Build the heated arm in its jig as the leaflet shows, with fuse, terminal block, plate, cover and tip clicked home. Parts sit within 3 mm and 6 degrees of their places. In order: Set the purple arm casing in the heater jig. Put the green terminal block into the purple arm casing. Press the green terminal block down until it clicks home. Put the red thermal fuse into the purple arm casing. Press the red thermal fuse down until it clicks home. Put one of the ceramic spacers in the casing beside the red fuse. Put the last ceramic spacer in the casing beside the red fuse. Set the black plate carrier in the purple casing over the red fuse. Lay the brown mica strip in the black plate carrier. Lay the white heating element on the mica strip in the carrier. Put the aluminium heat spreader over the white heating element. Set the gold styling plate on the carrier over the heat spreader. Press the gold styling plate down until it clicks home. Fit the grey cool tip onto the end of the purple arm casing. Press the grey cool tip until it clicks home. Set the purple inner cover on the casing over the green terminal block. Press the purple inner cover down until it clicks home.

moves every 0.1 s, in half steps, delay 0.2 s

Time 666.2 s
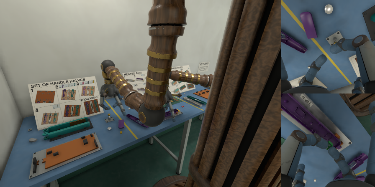C523 R543621452500600500415500447007t500486663i621500675m500513663r379500674e647557451 L456608441501600500428500430019t500519663i646500657m500481663r358500661e516569363

R502532500
R502526500
R502516498
R502510498
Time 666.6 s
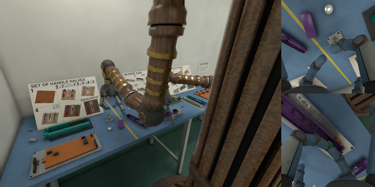C523 R544628453500600500415500447007t500486663i621500675m500513663r379500674e648557451 L456608441501600500428500430019t500519663i646500657m500481663r358500661e516569363

R502506498
R502502498
hold
hold
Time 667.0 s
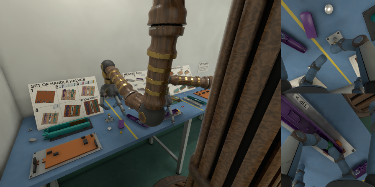C523 R544630452500600500415500447007t500486663i621500675m500513663r379500674e648557451 L456608441501600500428500430019t500519663i646500657m500481663r358500661e516569363

Rt500502499m500498498
Rt500499500m500499500
Rm500501500
Rt500498500m500502500
Rt500497500m500503500
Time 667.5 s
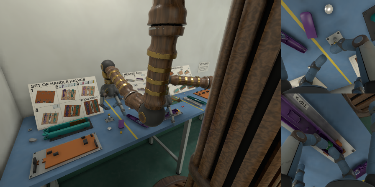C523 R544630452500600500415500447008t500486663i621500675m500513663r379500674e648557451 L456608441501600500428500430019t500519663i646500657m500481663r358500661e516569363

Rt500496500i512500493m500505500r488500493
Ri516500490r482500489
Ri515500490r482500488
R502496500i512500491r486500490
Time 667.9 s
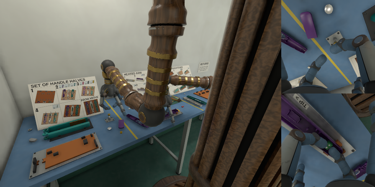C523 R544630452500600500415500447016t500482663i631500670m500518663r370500669e648557451 L456608441501600500428500430019t500519663i646500657m500481663r358500661e516569363

R502490500i510500492
R500482498i507500494r495500496
R500474498r497500498
R502472498
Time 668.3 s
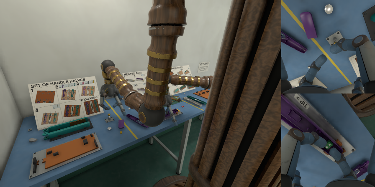C523 R544628452500600500415500447018t500481663i643500660m500519663r356500659e648557451 L456608441501600500428500430019t500519663i646500657m500481663r358500661e516569363

R502476498i503500497e498502496
R502486500i504500496
hold
hold
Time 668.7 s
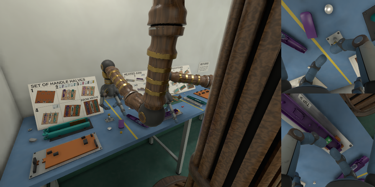C523 R544623452500600500415500447018t500481663i643500660m500519663r354500657e648557451 L456608441501600500428500430019t500519663i646500657m500481663r358500661e516569363

Ri503500497
hold
Rt500512508m500490500
hold
Rt500512506m500490500
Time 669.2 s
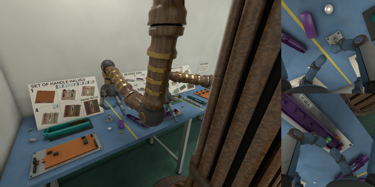C523 R544623452500600500415500447014t500484666i642500661m500517663r354500658e648557451 L456608441501600500428500430019t500519663i646500657m500481663r358500661e516569363

Rt500507503m500489499
Rt500503503m500490499
Rm500489499
Rt500502500m500489498
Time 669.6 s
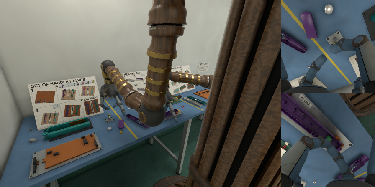C523 R544623452500600500415500447000t500493675i642500661m500507667r354500658e648557451 L456608441501600500428500430019t500519663i646500657m500481663r358500661e516569363

Rm500491499
Rt500503499m500495501
Rt500502500m500497502
Rt500500501m500499503
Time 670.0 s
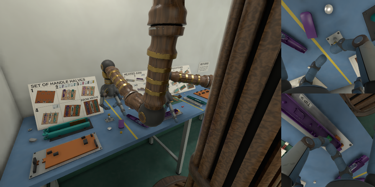C523 R544623452500600500415500447000t500491678i642500661m500504671r354500658e648557451 L456608441501600500428500430019t500519663i646500657m500481663r358500661e516569363

Rm500501504
Rm500503505
Rm500505505
R502502498
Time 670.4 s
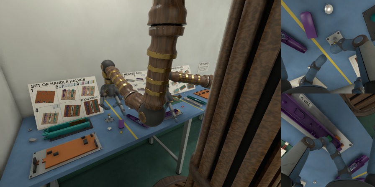C523 R544623452500600500415500447000t500489680i642500661m500506676r354500658e648557451 L456608441501600500428500430019t500519663i646500657m500481663r358500661e516569363

R502504498
R502504498
R502504498
R502508498
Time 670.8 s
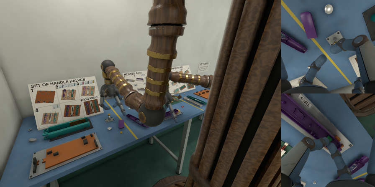C523 R544624452500600500415500447000t500490679i642500661m500509679r354500658e648557451 L456608441501600500428500430019t500519663i646500657m500481663r358500661e516569363

R502512500
R502512500
R502514498m499501500
R502520498t500499500
